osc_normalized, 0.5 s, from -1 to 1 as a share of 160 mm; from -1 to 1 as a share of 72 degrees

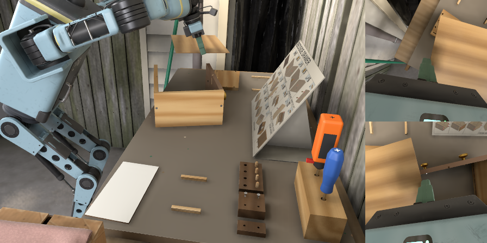R 622 -47 228, 32 0 -95, 6 -100 2, 0. L 595 288 230, 32 4 -95, 8 -100 -2, 0. Base. Camera 526 -1275 551, 1 89 -46, 100 -1 0

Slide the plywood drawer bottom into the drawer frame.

[-0.348, 0.379, -0.218, 0.000, 0.000, 0.000, 0.99, -0.345, 0.382, -0.221, 0.000, 0.000, 0.000, 1.00, -0.002, 0.000, 0.000]
